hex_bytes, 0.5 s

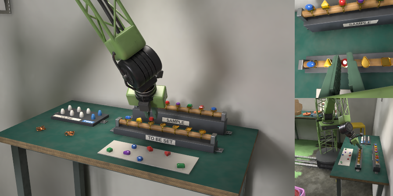R 16 362 957, 15 80 58, 97 0 -25, 14. Camera 432, 0 30 95, 100 0 0

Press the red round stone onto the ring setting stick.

79680487A800800800FFF
